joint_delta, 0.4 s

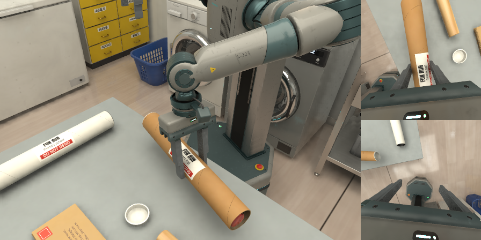R joints 109 7 -67 86 -71 115 -93, 520 41 322, 0 0 -100, 0 -100 0, 128. L joints -44 121 31 95 102 -77 -61, 566 556 77, -2 17 -99, 100 10 0, 59. Torso joints 619. Camera 823 992 636, -36 -69 -63, -89 45 0

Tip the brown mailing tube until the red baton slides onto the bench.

R500501500500500500499500 L608382446469452428432490
